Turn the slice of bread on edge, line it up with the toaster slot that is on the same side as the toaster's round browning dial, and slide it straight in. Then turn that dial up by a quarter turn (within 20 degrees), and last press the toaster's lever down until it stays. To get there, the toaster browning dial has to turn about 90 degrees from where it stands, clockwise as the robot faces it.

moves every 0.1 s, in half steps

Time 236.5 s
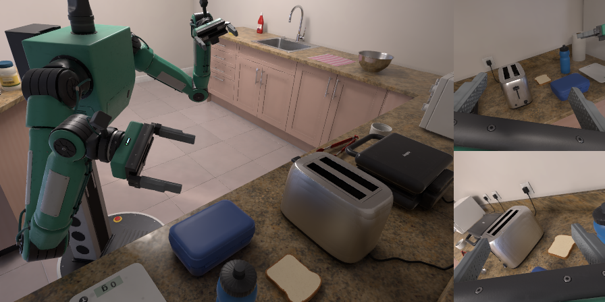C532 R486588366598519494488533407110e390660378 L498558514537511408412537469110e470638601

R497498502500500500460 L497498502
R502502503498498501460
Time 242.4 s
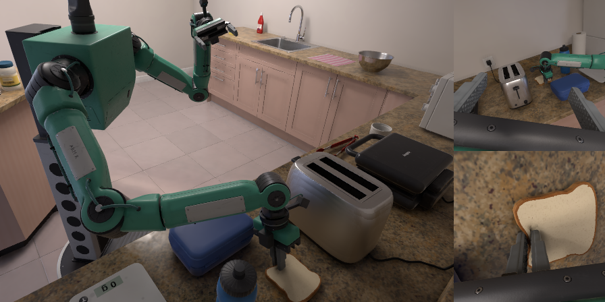C532 R542665367518596479562473426007e440626370 L498558515537511408412537469110e470638601

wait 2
R497496500
R499490498500500500503
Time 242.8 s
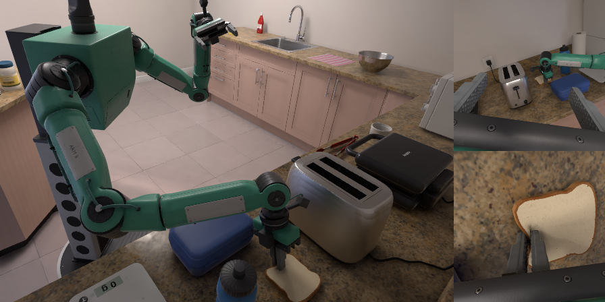C532 R542665367518596479562473426008e440625369 L498558515537511408412537469110e470638601

R502482499
R503472498500500500497
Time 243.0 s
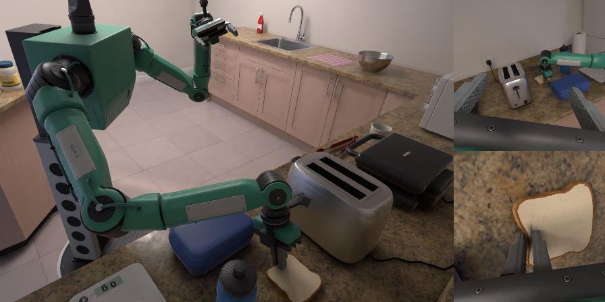C532 R542663366518596479562473426009e440625369 L498558514537511408412537469110e470638601

R503464495501500502500
R504462492
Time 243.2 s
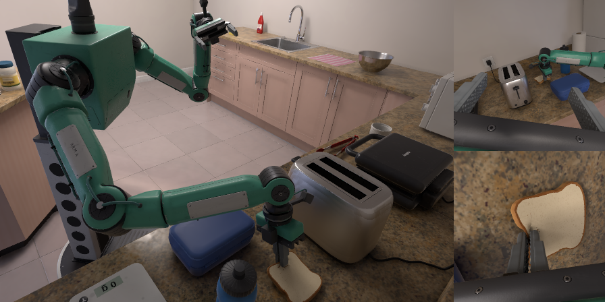C532 R543659365517596480562474426004e441623369 L498558514537511408412537469110e470638601

R507460492502500503505
R509458488504500502500
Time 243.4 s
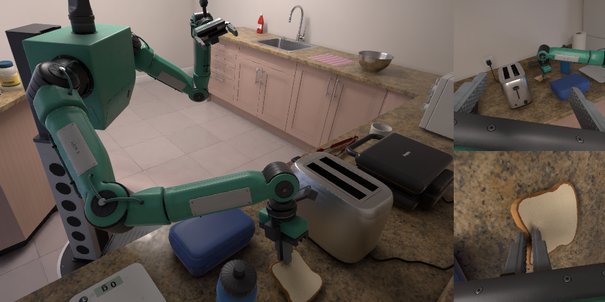C532 R544656365516597481562475426009e443621369 L498558514537511408412537469110e470638601

R513456485505500503500
R516456478507502505500e539472518
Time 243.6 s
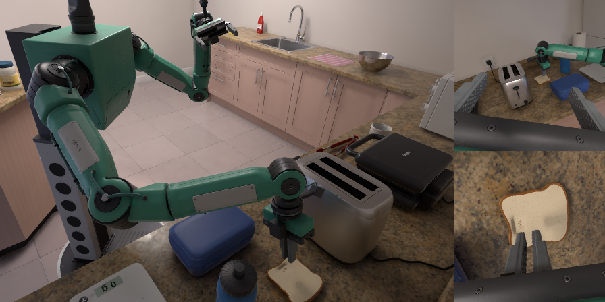C532 R546651362514598484563478425009e445618370 L498558514537511408412537469110e470638601

R519456475507500505500
R521460476505500506500
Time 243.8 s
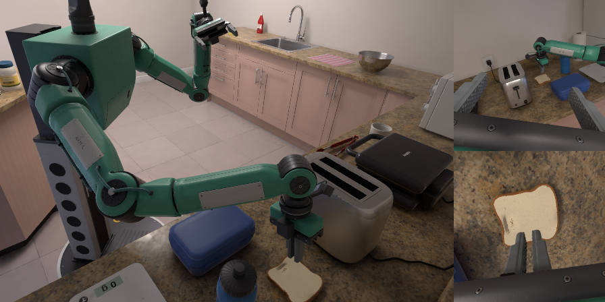C532 R548646359512598486563482425009e449615372 L498558514537511408412537469110e470638601

R520458474508500507500
R517458479508500507500
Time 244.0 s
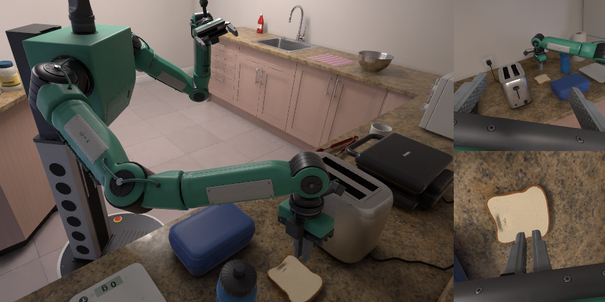C532 R551642356509599490563486424009e454610374 L498558514537511408412537469110e470638601

R512462483507500505500
R507470489504500505500
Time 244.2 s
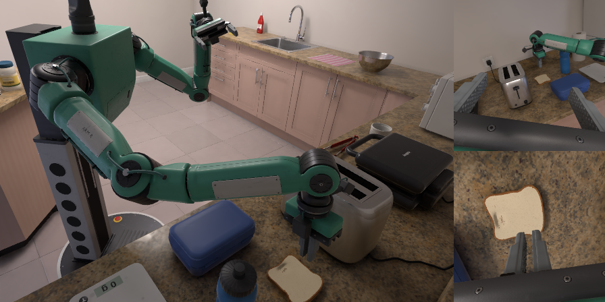C532 R552638354507599492564489424009e457605376 L498558514537511408412537469110e470638601

R503480495501500502500
hold
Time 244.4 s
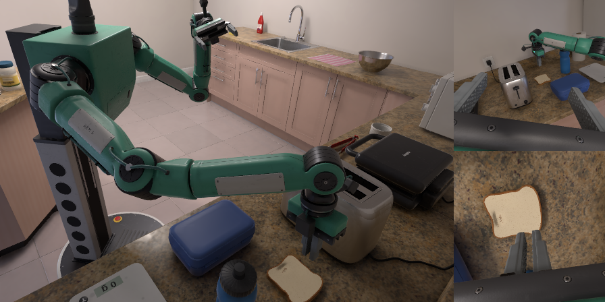C532 R553637354507599492564490424009e459602377 L498558515537511408412537469110e470638601

hold
hold
R490512510498500497518
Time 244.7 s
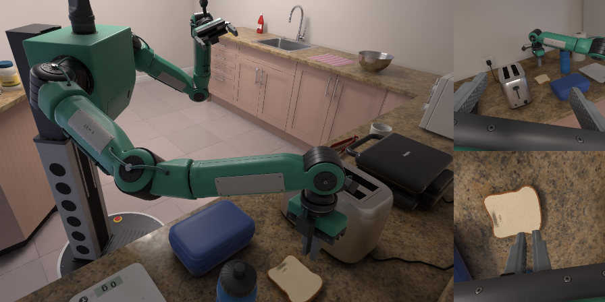C532 R553637354507599492564490424009e459602377 L498558514537511408412537469110e470638601

R480528520493500495500
R472544529489502493500
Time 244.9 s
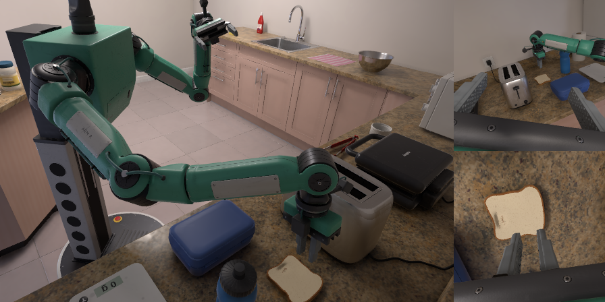C532 R551640356509599490564487424027e456607374 L498558515537511408412537469110e470638601

R467554539490502490500
R465562543489500489500e452566484
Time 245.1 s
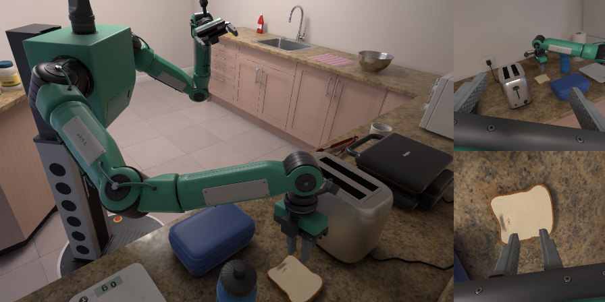C532 R548646360512598485562481424027e450613371 L498558514537511408412537469110e470638601

R466564542487500490500
R476562531492500493500
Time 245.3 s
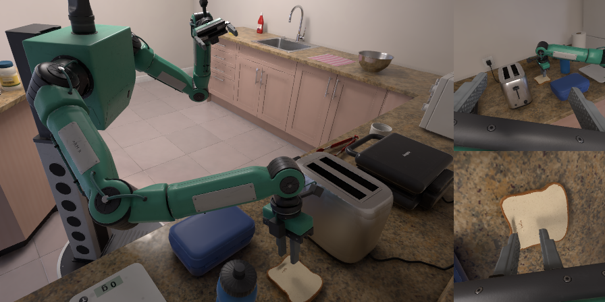C532 R544654364516597480561475425027e444620370 L498558514537511408412537469110e470638601

R487556515498500497500
R493544508
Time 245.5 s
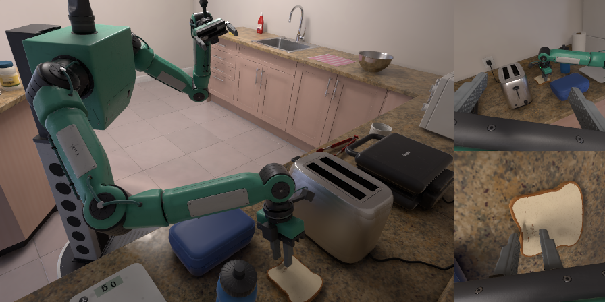C532 R543659366517596479561473426027e441624369 L498558515537511408412537469110e470638601

R498532504
R498520501
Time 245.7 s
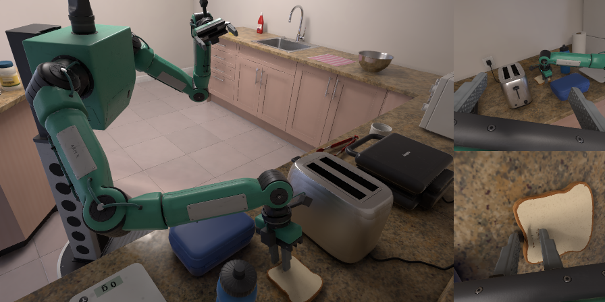C532 R543663366517596479561473426027e441625370 L498558514537511408412537469110e470638601

R496512501
hold
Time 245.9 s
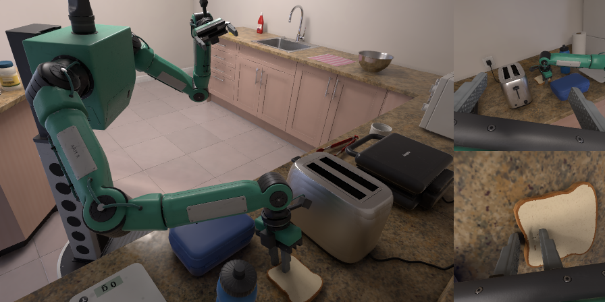C532 R543665366518596479561473426026e441625370 L498558515537511408412537469110e470638601

hold
hold
R497502500
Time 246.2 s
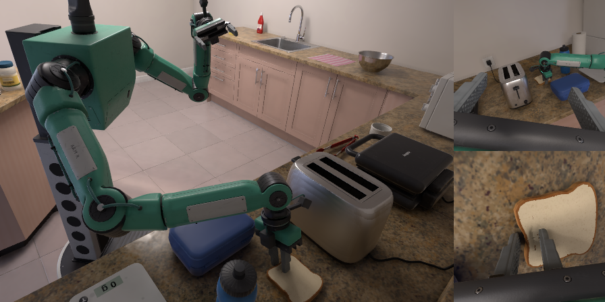C532 R543665366518596479561473426026e441625370 L498558515537511408412537469110e470638601

R497498500498500501491
R497500500
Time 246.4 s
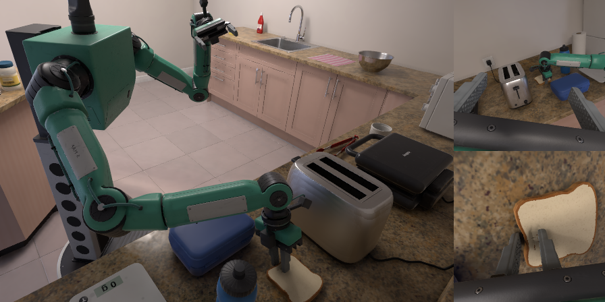C532 R543665366517596479561473426017e441625370 L498559515537511408412537469110e470638601

R497502500
hold
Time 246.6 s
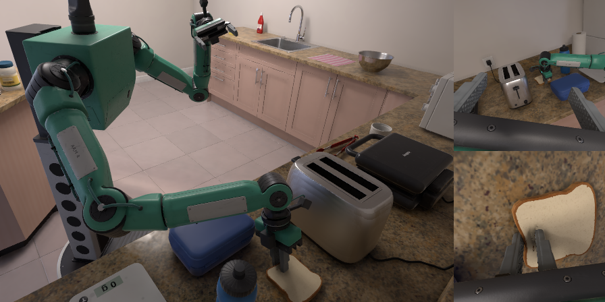C532 R543666366517596479561472426017e441625370 L498558515537511408412537469110e470638601

R498500501500500500492
hold
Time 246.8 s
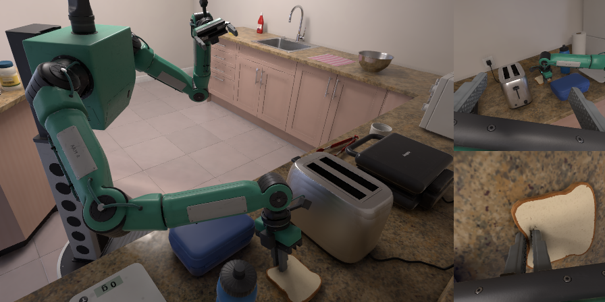C532 R543666366517596479561472426009e441625370 L498558515537511408412537469110e470638601

R498498501500500500497
hold
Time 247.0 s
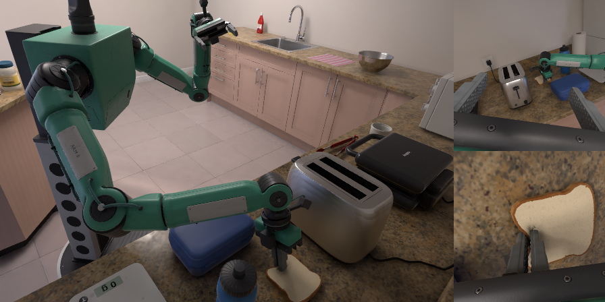C532 R543666366517596478561472426005e441625370 L498558515537511408412537469110e470638601

R497500500500500500503
hold
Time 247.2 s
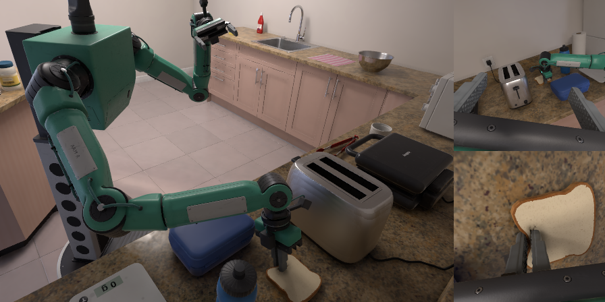C532 R543666366517596478561472426007e441625370 L498558515537511408412537469110e470638601

hold
R498498501
hold
R500492500
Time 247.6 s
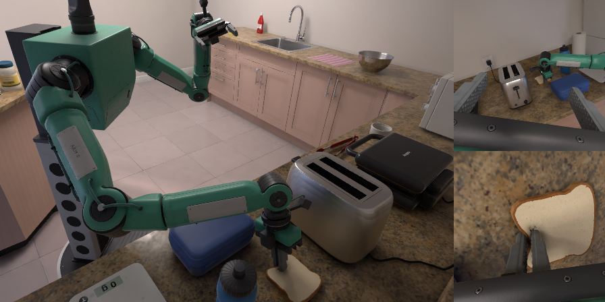C532 R543666366517596478561472426007e441625370 L498558515537511408412537469110e470638601

R500486497
R502476496
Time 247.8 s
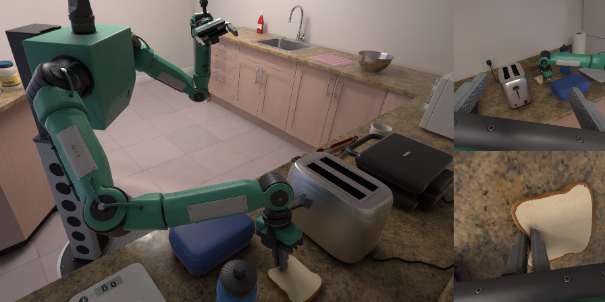C532 R543664366517596479561473426007e441625370 L498558514537511408412537469110e470638601

R503468495503500500500
R503464495504500502500
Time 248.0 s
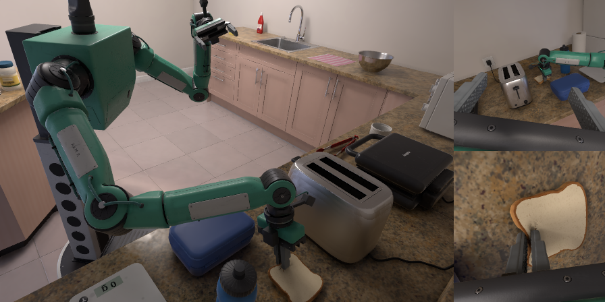C532 R544661365517596480561474425007e442623370 L498558514537511408412537469110e470638601

R505462493502500503500
R507460489504500505500
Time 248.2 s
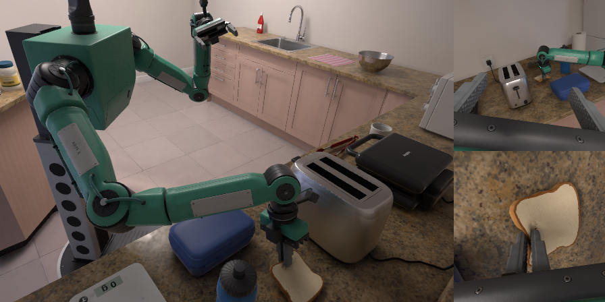C532 R544658364516597481561475425007e443621370 L498558514537511408412537469110e470638601

R510456487507500505500
R514456482509502508500e539470520
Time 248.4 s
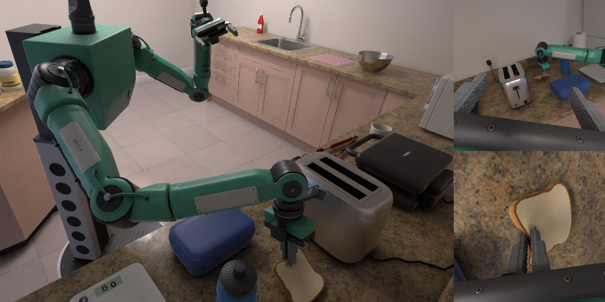C532 R546653362514598483562478425007e446618370 L498558514537511408412537469110e470638601

R518456478512500509500e547464527
R520460477512500509500
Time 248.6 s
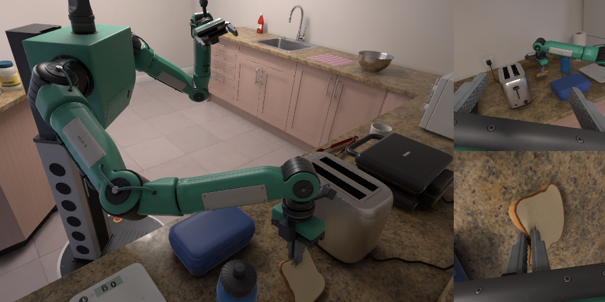C532 R548649360510599488562484424007e451614373 L498558514537511408412537469110e470638601

R519462475510500510500
R517460476511500511500
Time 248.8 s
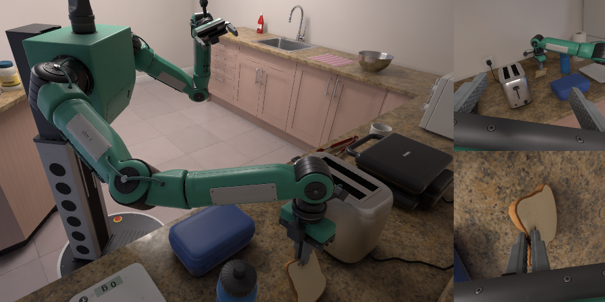C532 R551644356505600493563492423007e456609376 L498558514537511408412537469110e470638601

R514458482512500509500
R509466488508500507500
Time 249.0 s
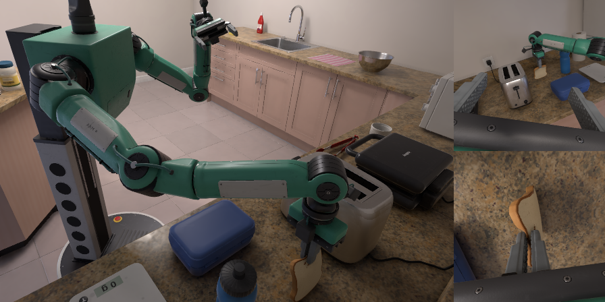C532 R552640354502600498563497423007e461602379 L498558514537511408412537469110e470638601

R504474492507500505500
hold
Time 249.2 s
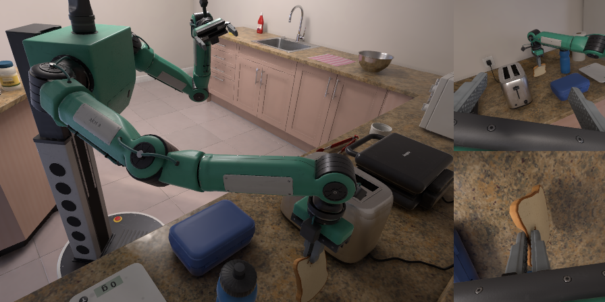C532 R553638353500600501563500423007e464596382 L498558515537511408412537469110e470638601

R497494500
hold
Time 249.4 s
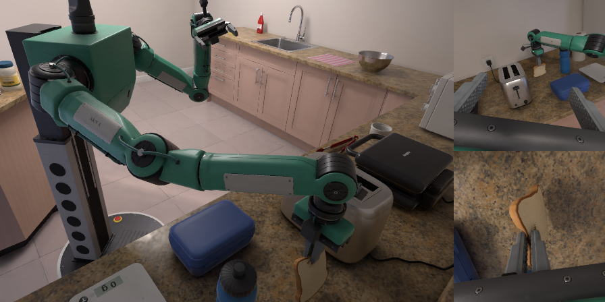C532 R553638353500600500563500423007e465596382 L498558515537511408412537469110e470638601

hold
hold
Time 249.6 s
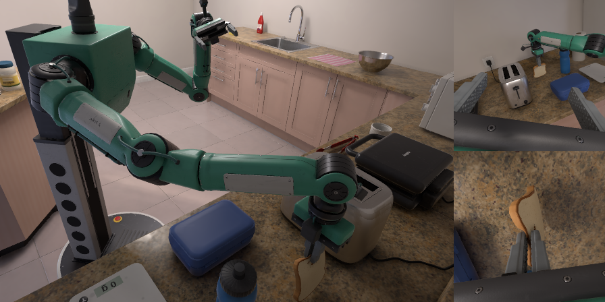C532 R553638353500600500563500423007e465596382 L498558514537511408412537469110e470638601

hold
R495496504
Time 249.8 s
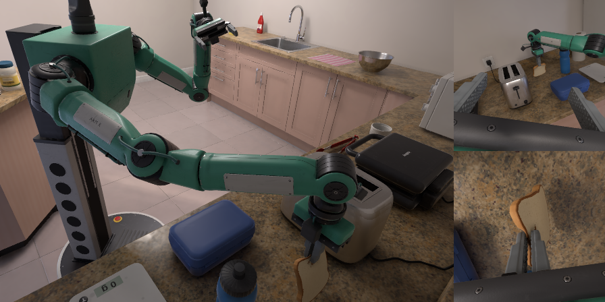C532 R553638353500600500563500423007e465596382 L498558514537511408412537469110e470638601

R494496505
hold
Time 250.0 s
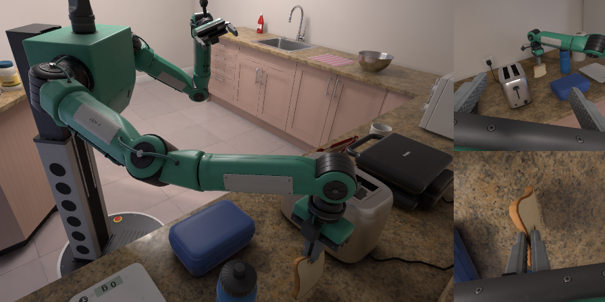C532 R553638354500600500563500423007e464596382 L498558514537511408412537469110e470638601

hold
hold
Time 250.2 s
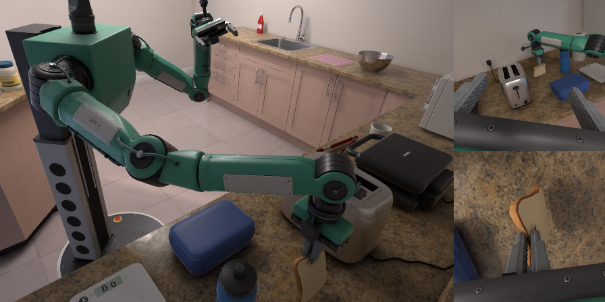C532 R553638353500600500563500423007e464596382 L498558514537511408412537469110e470638601

hold
hold
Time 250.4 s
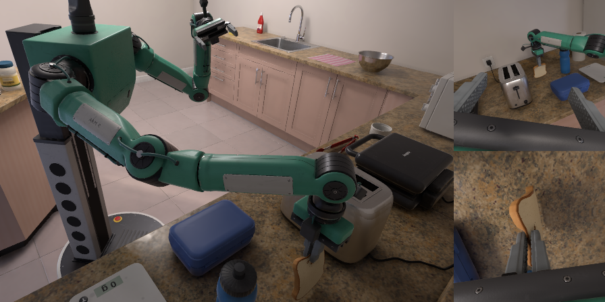C532 R553638353500600500563500423007e464596382 L498558514537511408412537469110e470638601

hold
hold
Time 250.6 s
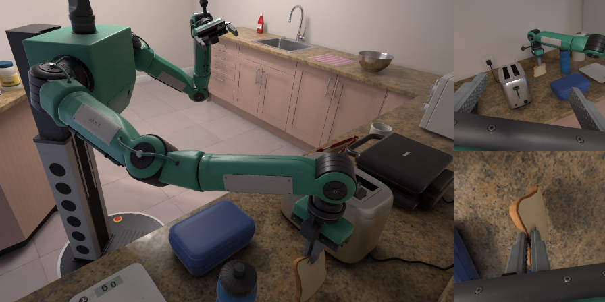C532 R553638353500600500563500423007e464596382 L498558514537511408412537469110e470638601

hold
hold
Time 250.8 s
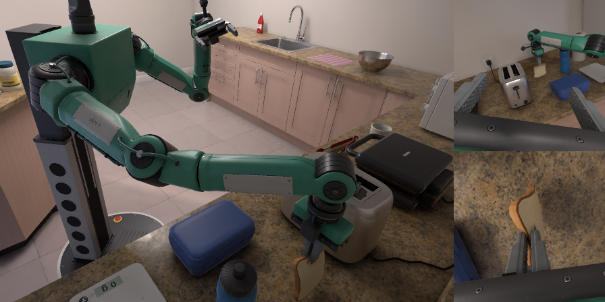C532 R553638353500600500563500423007e464596382 L498558514537511408412537469110e470638601

hold
hold
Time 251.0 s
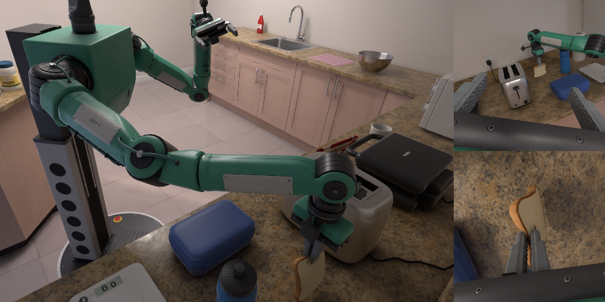C532 R553638353500600500563500423007e464596382 L498558514537511408412537469110e470638601

R497498502
hold
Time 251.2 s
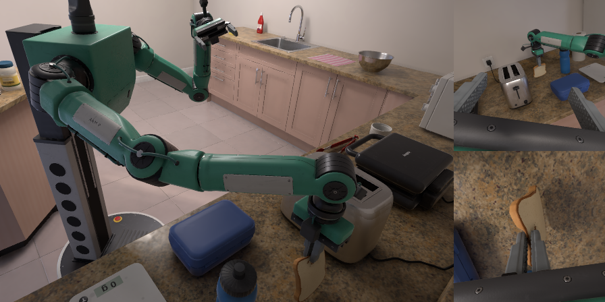C532 R553638353500600500563500423007e464596382 L498558514537511408412537469110e470638601

hold
hold
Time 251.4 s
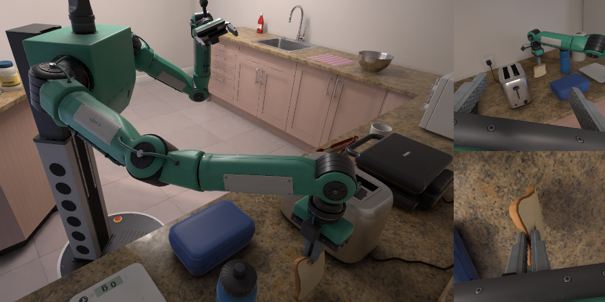C532 R553638353500600500563500423007e464596382 L498558514537511408412537469110e470638601

hold
hold
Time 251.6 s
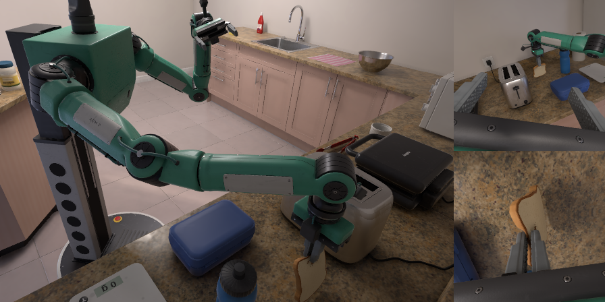C532 R553638353500600500563500423007e464596382 L498558514537511408412537469110e470638601

hold
hold
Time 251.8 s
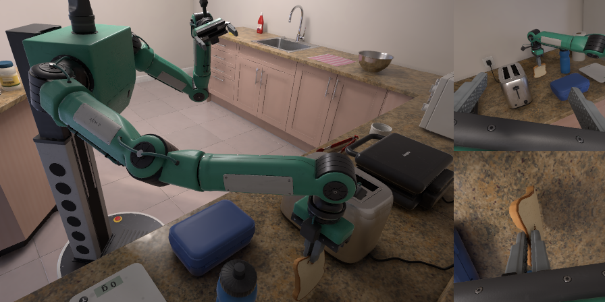C532 R553638353500600500563500423007e464596382 L498558514537511408412537469110e470638601

R497490505500504500500
R496482508502508499500
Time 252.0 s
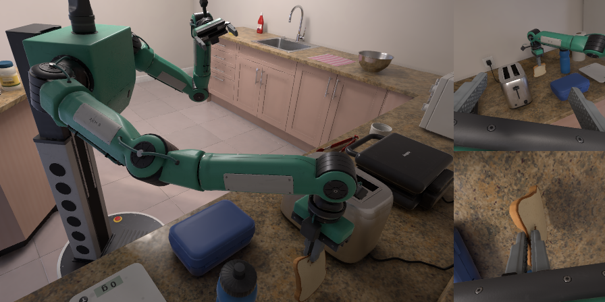C532 R553637354500600500562500422007e464596382 L498558514537511408412537469110e470638601

R496470511503512498500
R494460515503518498500
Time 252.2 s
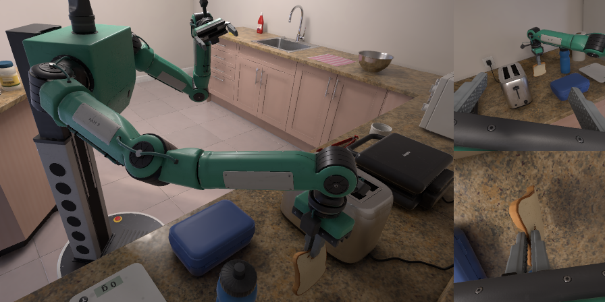C532 R553633355501600502557501418007e464596381 L498558514537511408412537469110e470638601

R495444519505526496500
R496434521506532495500
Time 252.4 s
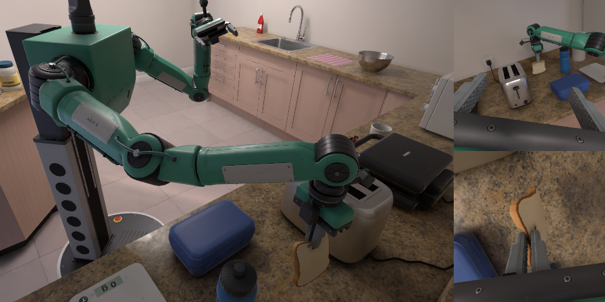C532 R553627357503600503548502412007e464595380 L498558514537511408412537469110e470638601

R496428524506536495500
R496426524508536494500
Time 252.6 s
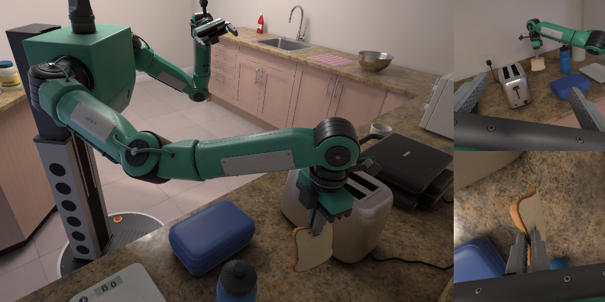C532 R553619359506600505535503407007e463593379 L498558514537511408412537469110e470638601

R496424524509536495500
R497426525509536495500
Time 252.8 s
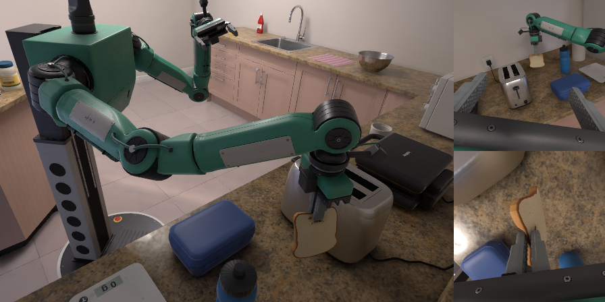C532 R553611361508599508522506403007e463591379 L498558514537511408412537469110e470638601

R497428525506534495500
R496430524506534495500
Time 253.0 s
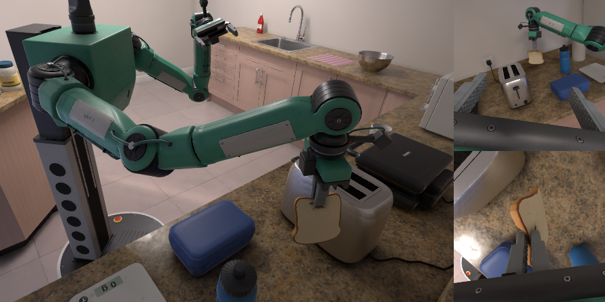C532 R553604364511599509509508401007e464588379 L498558514537511408412537469110e470638601

R497430525508536494500e500468497
R502434529508536494500e504462499
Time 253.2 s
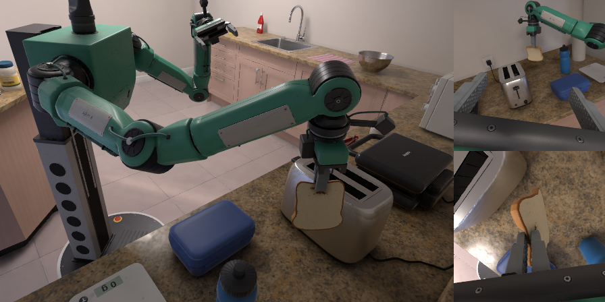C532 R553596367515598510496510401007e463586378 L498558514537511408412537469110e470638601

R507446532508536494500
R516458540509536495500
